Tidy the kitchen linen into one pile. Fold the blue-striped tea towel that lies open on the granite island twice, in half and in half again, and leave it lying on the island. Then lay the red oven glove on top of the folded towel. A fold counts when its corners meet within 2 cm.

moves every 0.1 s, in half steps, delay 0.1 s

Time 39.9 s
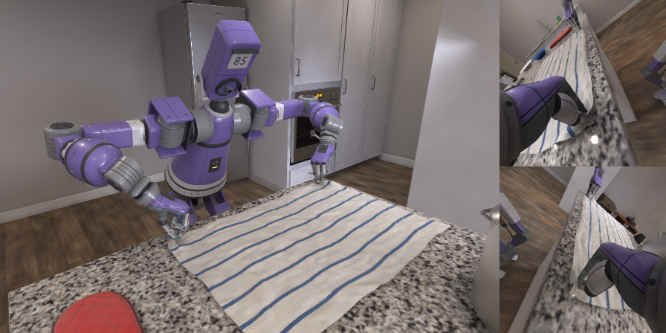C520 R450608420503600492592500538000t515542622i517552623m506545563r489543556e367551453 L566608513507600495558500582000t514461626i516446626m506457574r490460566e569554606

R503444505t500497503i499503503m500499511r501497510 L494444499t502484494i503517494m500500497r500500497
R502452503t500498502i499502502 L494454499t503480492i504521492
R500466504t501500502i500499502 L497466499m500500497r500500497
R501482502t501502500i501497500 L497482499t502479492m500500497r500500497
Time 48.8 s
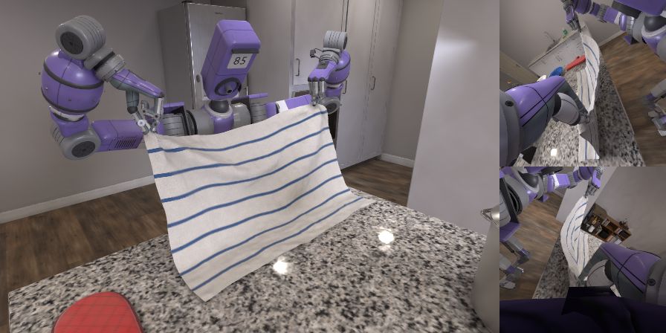C520 R442536417500600500593500537000t515539623i517553624m507545563r490543556e387545435 L558536507500600500559500581000t515462626i517448626m506455563r490457556e583544571

hold
hold
hold
hold
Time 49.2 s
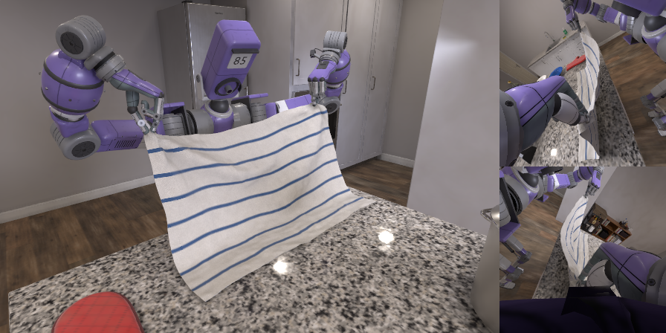C520 R442536417500600500593500537000t515539623i517553624m507545563r490543556e387545435 L558536507500600500559500581000t515462626i517448626m506455563r490457556e583544571

hold
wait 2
R505512497 L503514498501500502500
R510528494 L510530496502498503500
R517554489503500501500 L516552492503498505500
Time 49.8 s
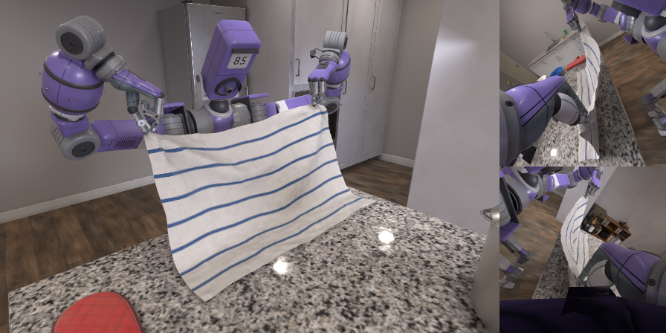C520 R443538416500600500593500537000t515539623i517553624m507545563r490543556e387546435 L558538507499600500559500581000t515462626i517448626m506455563r490457556e583545572

R524570485506500501500 L522570491504496507500
R526586481506500501500 L528586488504496507500
R531590481504500502500 L529592486505496508500
R530592479504500502500 L529592486505496508500
